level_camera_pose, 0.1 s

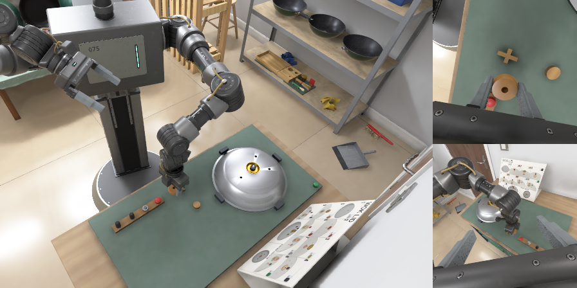R -246 583 638, 82 56 -14, -14 -4 -99, 110. L -60 999 588, 0 100 0, 74 0 -68, 43. Base. Camera 1904, 8 77 63, 99 -10 0
R439646409582556486486496401110 L485750397500600500574500432043 B500500500

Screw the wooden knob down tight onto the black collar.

L492747399500600500584500445033
